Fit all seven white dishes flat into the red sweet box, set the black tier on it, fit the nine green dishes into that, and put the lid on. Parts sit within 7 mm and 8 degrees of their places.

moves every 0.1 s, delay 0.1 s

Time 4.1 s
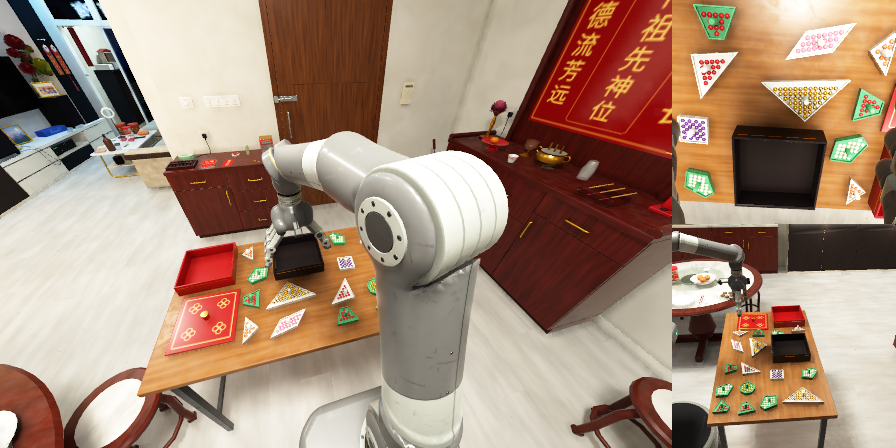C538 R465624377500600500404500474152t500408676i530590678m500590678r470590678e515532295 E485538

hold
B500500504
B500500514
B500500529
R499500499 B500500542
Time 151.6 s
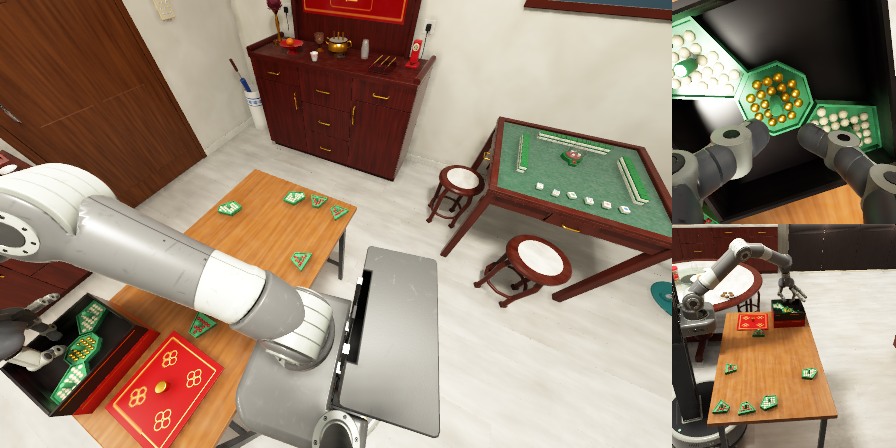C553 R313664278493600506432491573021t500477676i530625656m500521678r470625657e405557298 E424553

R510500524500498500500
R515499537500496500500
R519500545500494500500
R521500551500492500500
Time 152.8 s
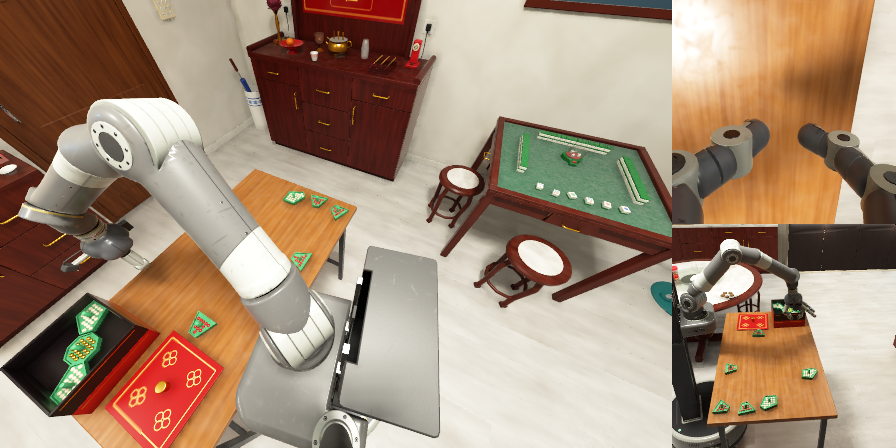C553 R338664339491600504412491546021t500477676i530625656m500521678r470624657e429549325 E424553

R523500556501491500500e519505522
R523500556501491500500
R523500557500491499500
R524500557500491499500
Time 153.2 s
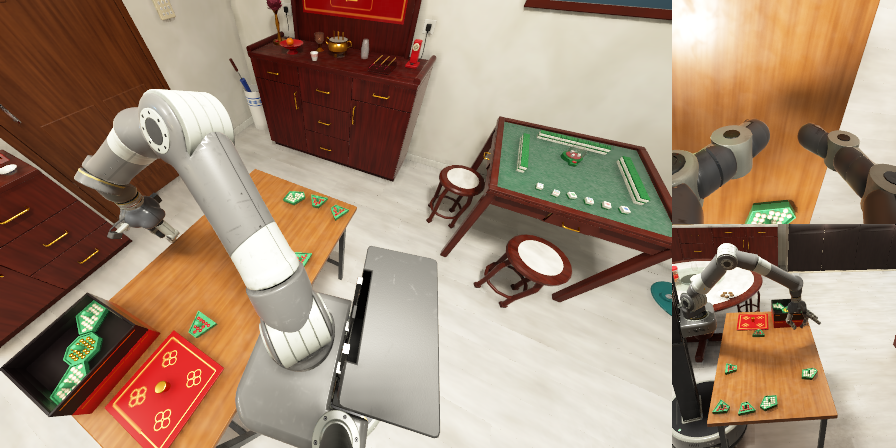C553 R347664361491599503407490534021t500477676i530625656m500521678r470624657e438550335 E424553

R523500557501491500500
R523500556501490500500e516514523
R523500556500490500500
R524502557500491500500
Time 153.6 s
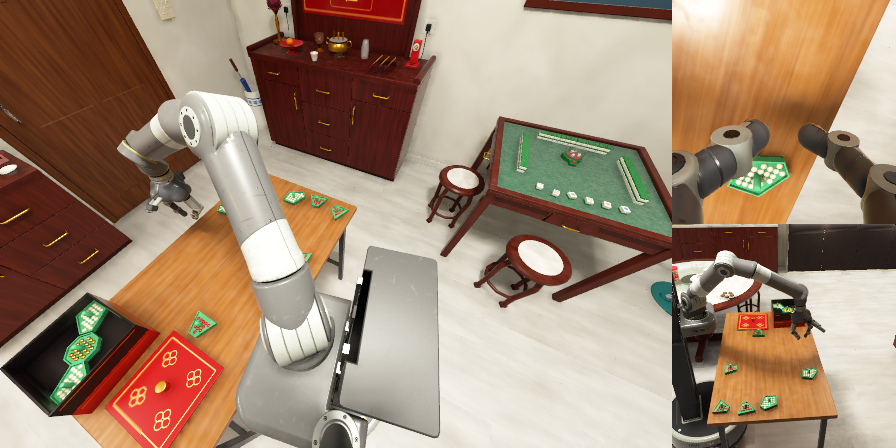C553 R358664389491600502402491518021t500477676i530625656m500521678r470624657e445556345 E424553

R523505556500491500500
R522510553501491500500
R520515549501492500500
R516521539501493500500
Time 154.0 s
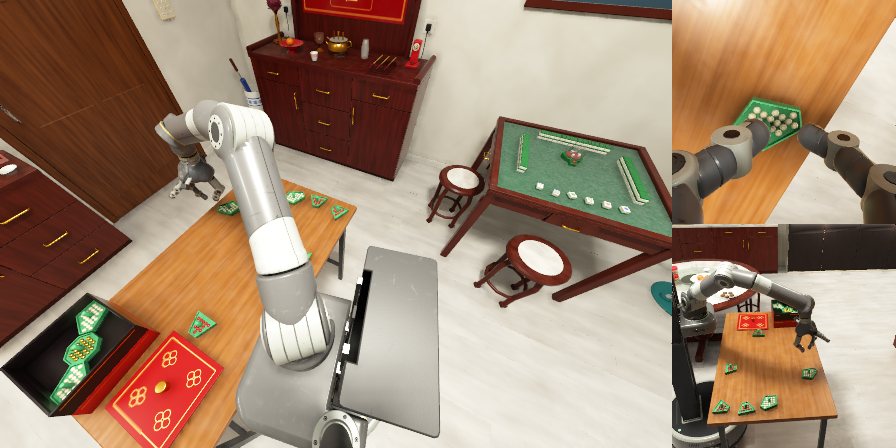C553 R369667413491600500401491504021t500477676i530625656m500521678r470624657e449565354 E424553

R512525528501495500500
R506525516e502520513
R502521507e501514509
R501512502
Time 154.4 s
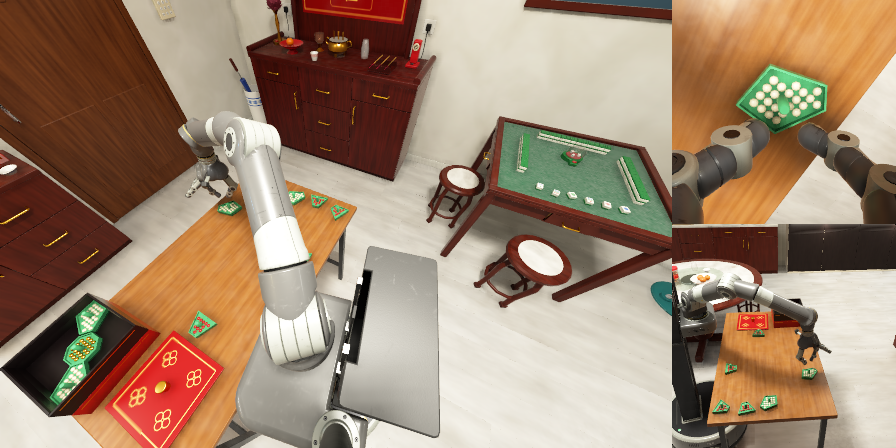C553 R373678424491600499400491498021t500477676i530625657m500521678r470624657e449576361 E424553

R500503500
hold
hold
R497510501500496500500
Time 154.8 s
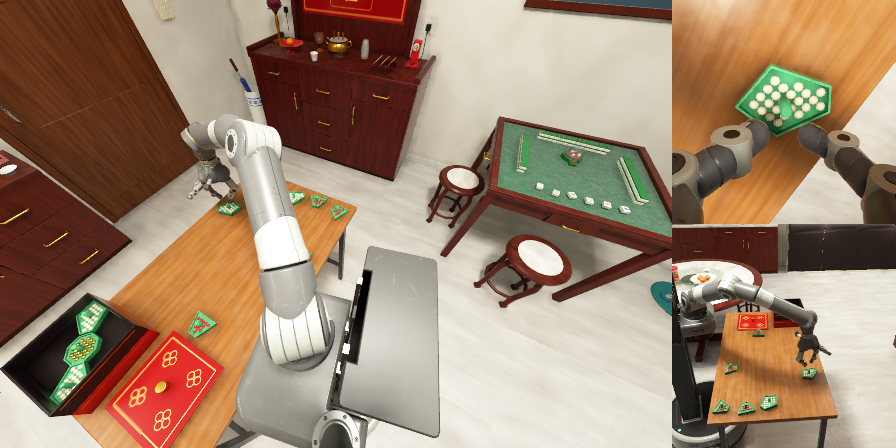C553 R373680424490600500400490498021t500477676i530625657m500521678r470624657e449577362 E424553

R495519502500494500500
R495525502500495500500
R497524500500497500500
R499520500
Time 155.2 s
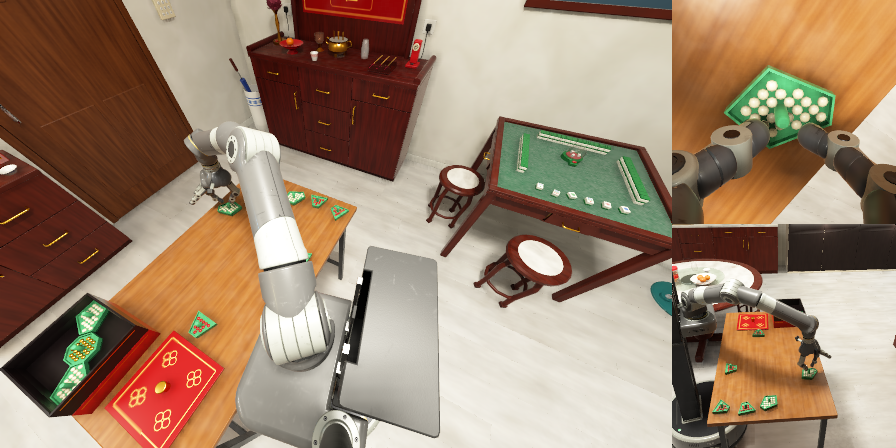C553 R371688425491600499401491491021t500477676i530625657m500521678r470624657e447583364 E424553

R500515500
R500508500
hold
R500499500
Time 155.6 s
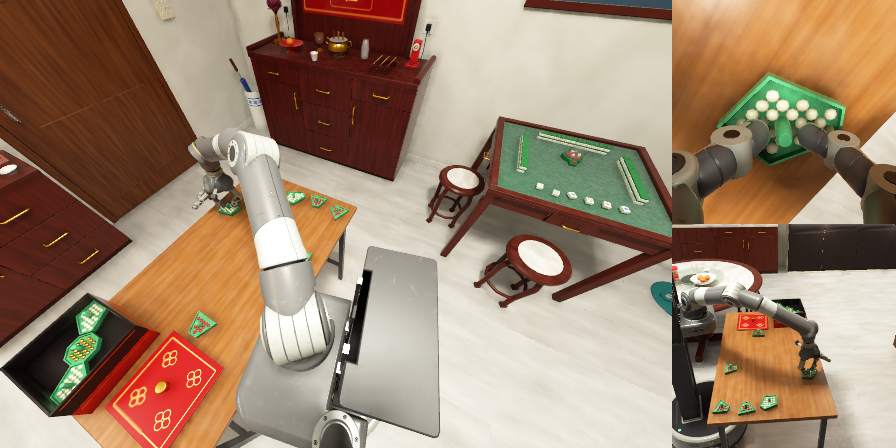C553 R371694425491600499401491491021t500477676i530625657m500521678r470624657e446586365 E424553

hold
Rt500505500m500495500
Rm500494500
Rt500505500
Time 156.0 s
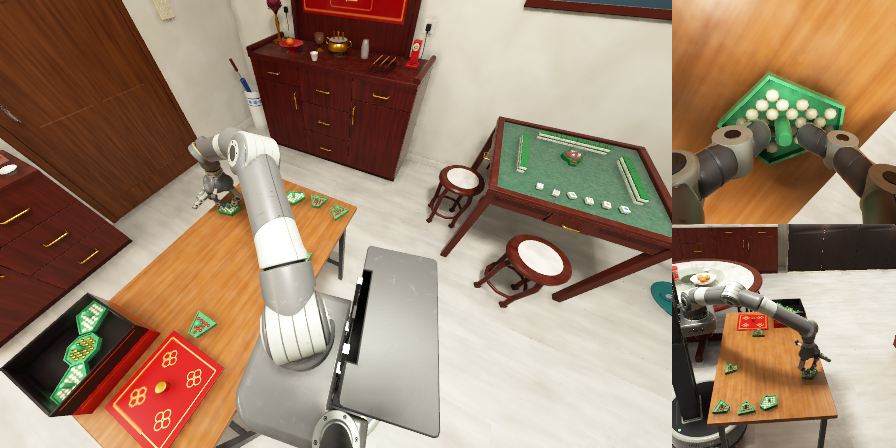C553 R371694425491600499401491491017t500479676i530625657m500519678r470624657e446586365 E424553

Rt500505500m500494500
Rt500505500m500494500
Rt500502499i500499501m500496498
Rt500506497i500496504m500489495r500496504
Rt500511495i500493506m500483492r500493506
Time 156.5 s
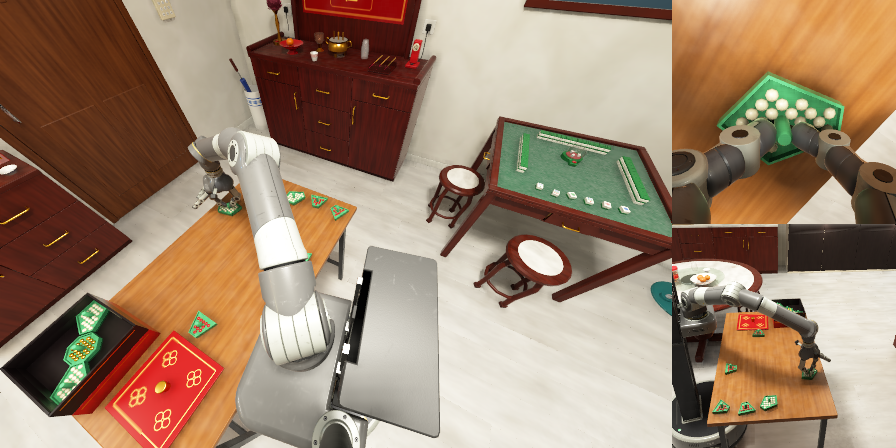C553 R371693425491600499401491491009t500482676i530625657m500515679r470624657e446586365 E424553

R500498500t500512495i500493506m500482492r500493506
R500487500t500512495i500492506m500481492r500492506
R500473499i500492506r500492506
R499459495500499500500i500492506r500492506
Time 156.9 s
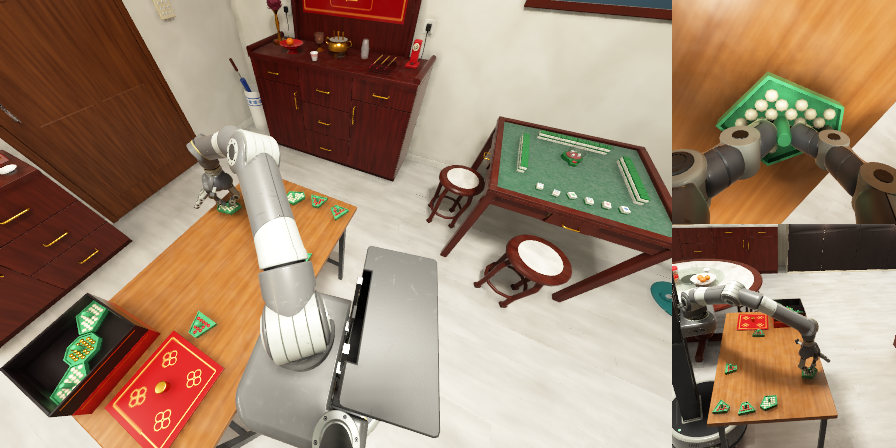C553 R371690425491600499401490491007t500483676i530616664m500514678r470615665e446585365 E424553

R498450491500498500500i500492505m500482492r500492505
R495447481500498500500i500492505r500492505e507469485
R492448471499498500500i500493504e507467482
R489457459499497499500i500492504r500494503e504467479
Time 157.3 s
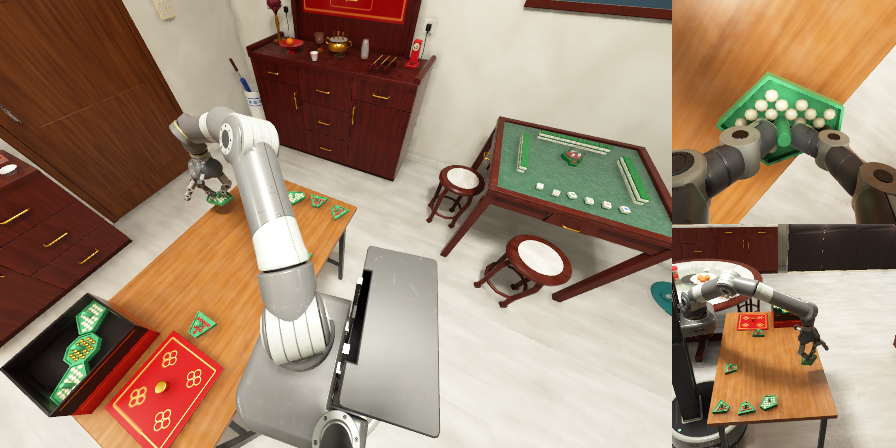C553 R370668419490599499401490488007t500483676i530606671m500514678r470606671e449573360 E424553

R486469449499497499500
R484482442500497500500i500494503r500495502
R484490440500497500500i500494503r500495502
R484496439499497499500r500495502
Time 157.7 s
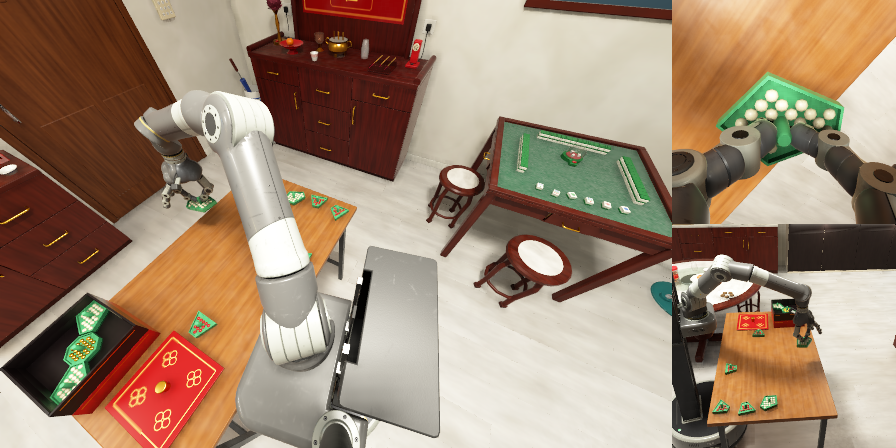C553 R363657396490599499402490484007t500483676i530599675m500514678r470599674e451558349 E424553

R484499439499497499500e496484482
R483500439499497500500e496487483
R484500440499498500500e494487482
R484499439499497500500e492488482
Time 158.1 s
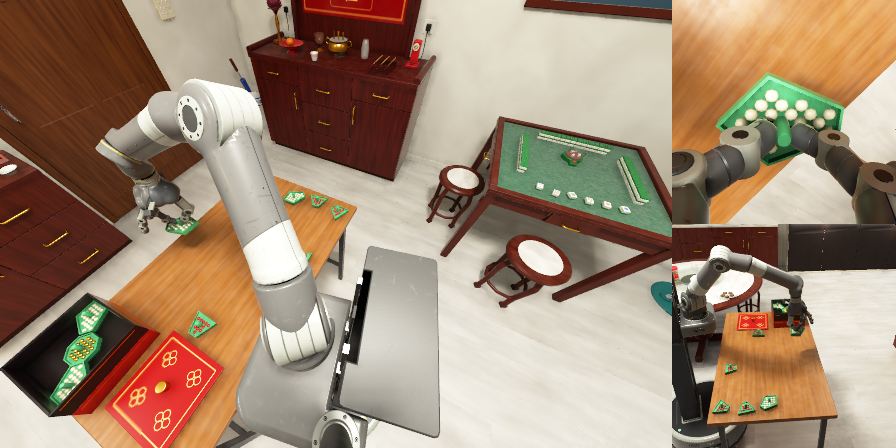C553 R356656369491600499403491480007t500483676i530595676m500514678r470596676e449550340 E424553

R484499439499497500500e491490482
R484500439499497500500e489492482
R484500440500497500500e487493483
R484499439500497500500
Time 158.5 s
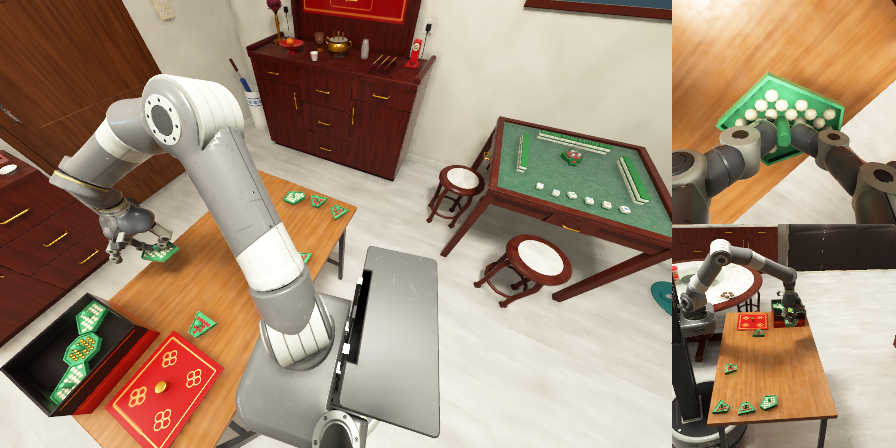C553 R350656346491600498403491476007t500483676i530595676m500514678r470596676e445545332 E424553

R483499440500497500500
R484500440499497500500
R484500440499497500500
R485501441e481502486
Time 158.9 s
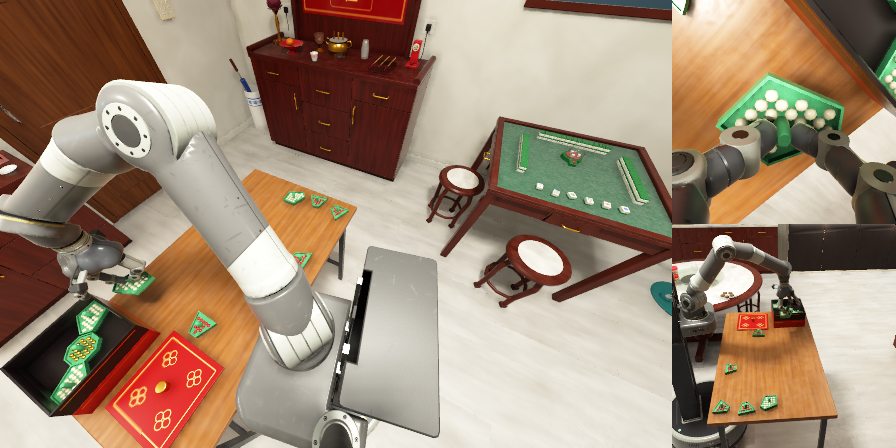C553 R342656316491600498405491472007t500483676i530595676m500514678r470596676e437543324 E424553

R485503443500498501500
R487506451500497501500
R489508459499498500500
R492510472
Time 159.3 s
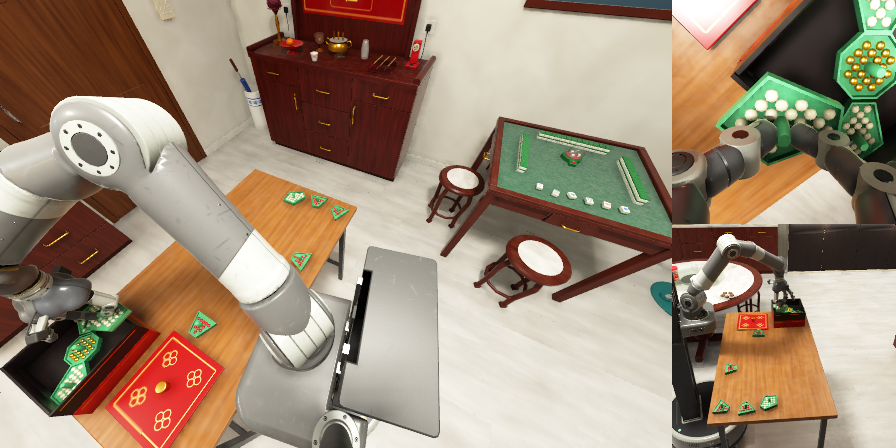C553 R336658292491600498406491468007t500483676i530595676m500514678r470596676e428545317 E424553

R495512483
R498508492
hold
hold
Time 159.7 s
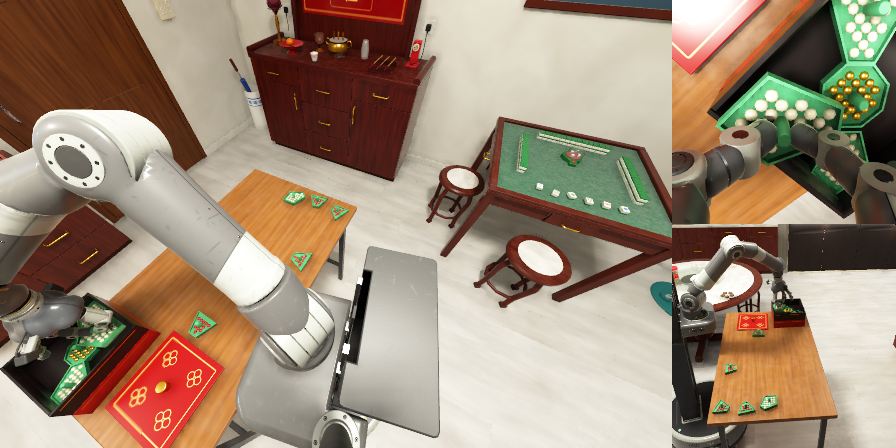C553 R334663286491600497406491468007t500483676i530595676m500514678r470596676e423547314 E424553

hold
R500504500500499501500
R499508500
R499510500
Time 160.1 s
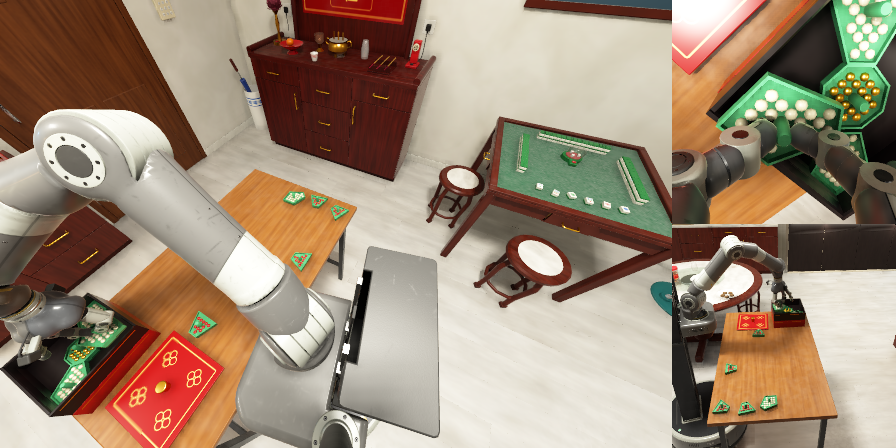C553 R334664286491600497406490467007t500483676i530595676m500514678r470596676e423547315 E424553

R500511501
R502512501
R503512501
R502511500
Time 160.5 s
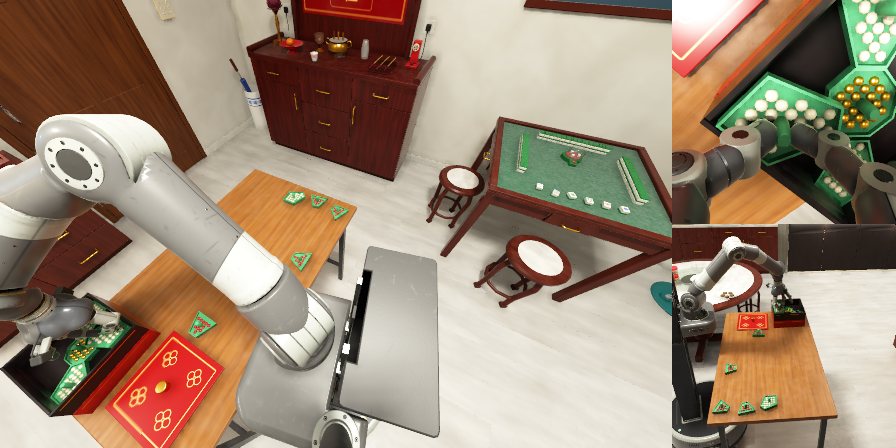C553 R334669286491600497406490467007t500483676i530595676m500514678r470596676e421549315 E424553

R501511500
R501511500
R500510501e496506504
R500508501e496506504
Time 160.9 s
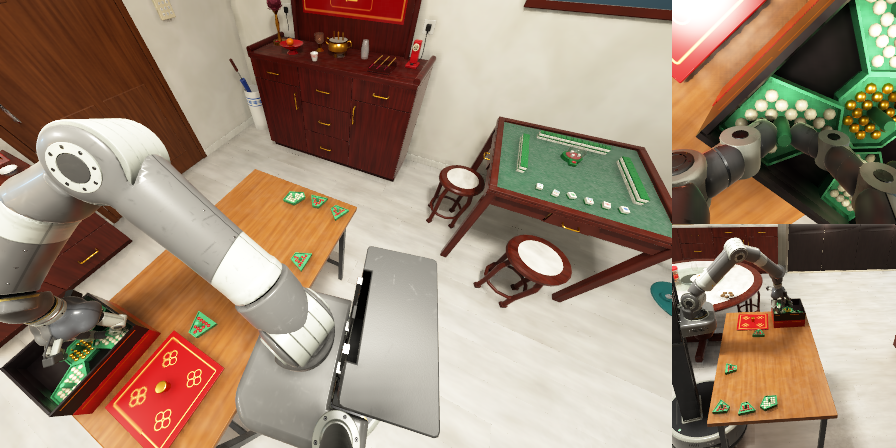C553 R335674286491600497406490467007t500483676i530595676m500514678r470596676e419551316 E424553

R500508500
R500507500
R500505500
R500503500
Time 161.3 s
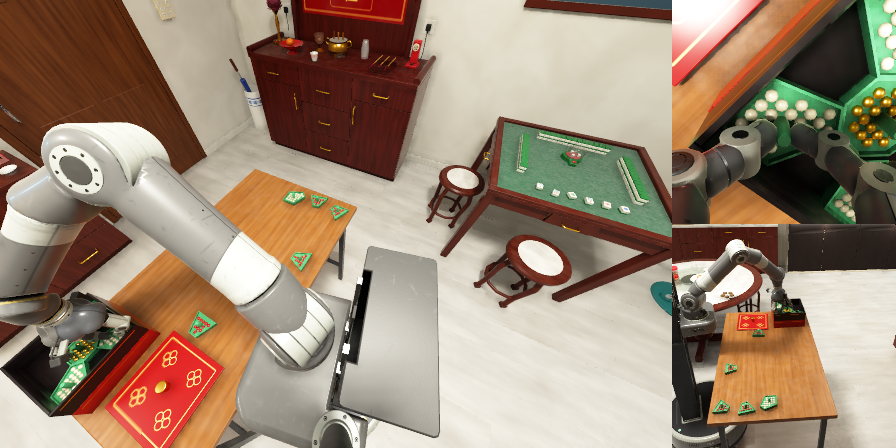C553 R334677286491600497406490467007t500483676i530595676m500514678r470596676e417553317 E424553

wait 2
R500501500t500509496m500486494
Rt500503499m500495498
Rt500499500m500501500
Rt500498500m500502500
Rt500496500m500503500
Rt500496500m500504500
Rt500494500i500514492m500505500r500514493
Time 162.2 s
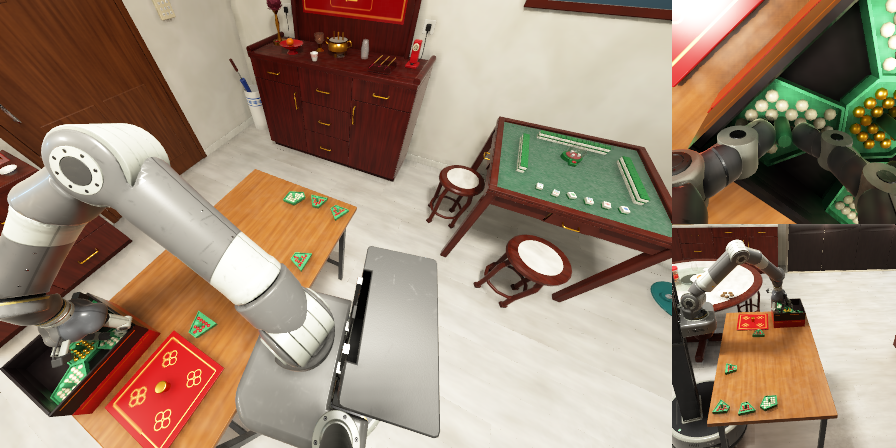C553 R334678286491599497406490467012t500481676i530595676m500516678r470596676e417553317 E424553

Rt500494501i500517491r500520489
Rt500494501i500517490r500519488
Ri500516489r500514490
R501498500i500513490r500511491
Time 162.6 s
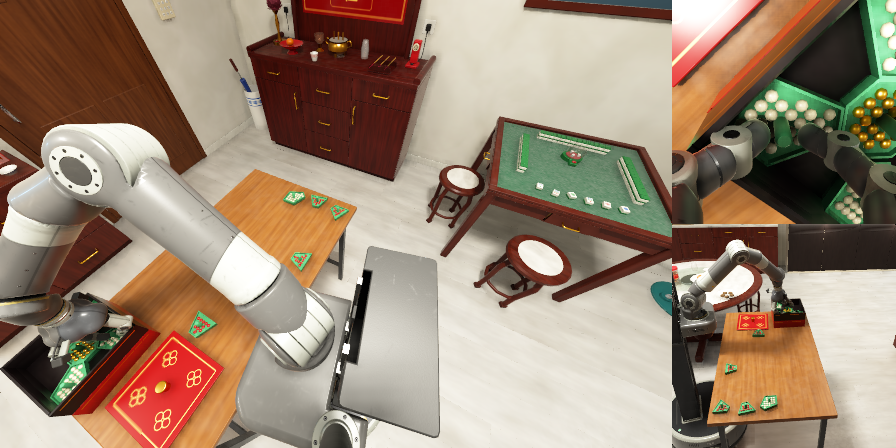C553 R334678286491600497406490467021t500477676i530610668m500521678r470613666e417553317 E424553

R501487500t500496501i500510492
R502476503t500499500
R512474518t500502500r500502498
R524478535t500503500i500501499
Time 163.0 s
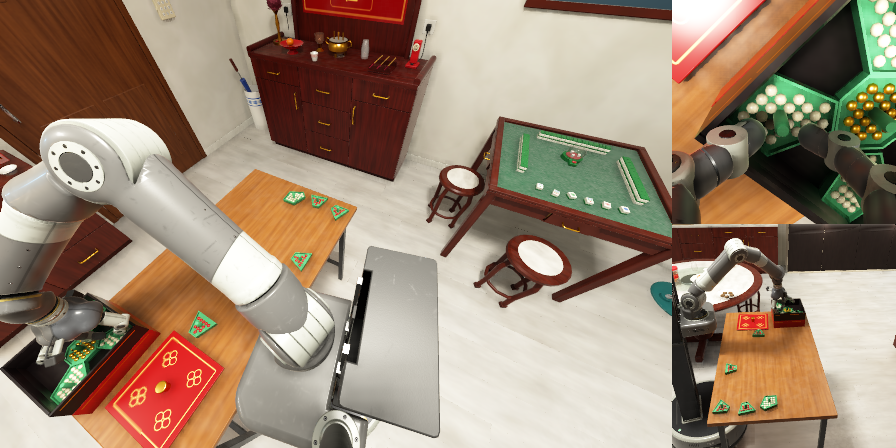C553 R335674286490599497406490467024t500473676i530623659m500521678r470623658e420550316 E424553

R533486547i500501499
R536493551e538487516
R536498552500501499500e536491516
R537500554e534492513
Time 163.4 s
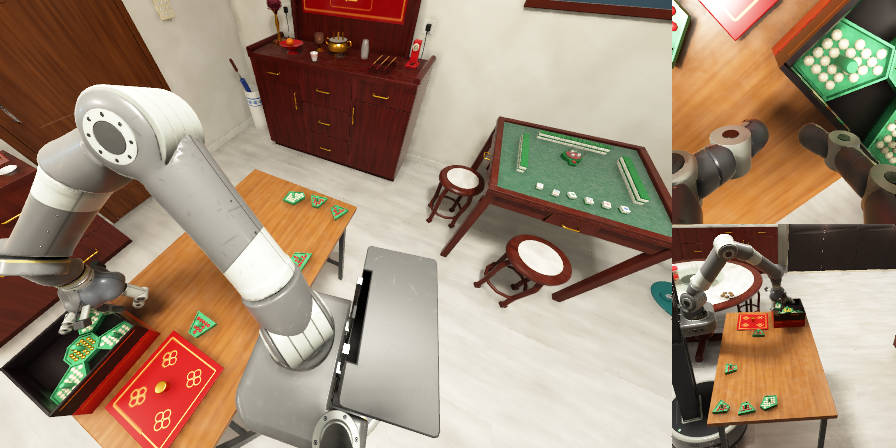C553 R348666305490599497406489467022t500476676i530624657m500521678r470624657e436543321 E424553

R537500553500501499500e532493511
R537500553e531495510
R537501553500501499500e530497510
R536500553
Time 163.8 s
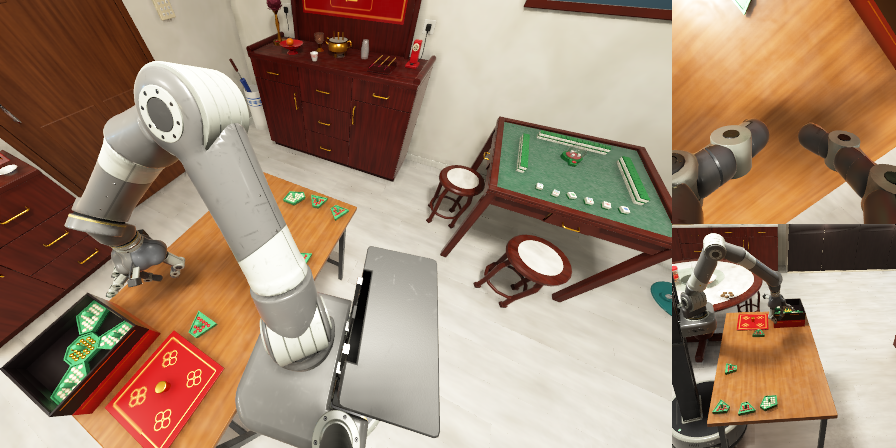C553 R364666328490599497406490468022t500476676i530625657m500521678r470624657e451539327 E424553

R537500553
R537500553500501499500
R537500553
R537500553e524505512
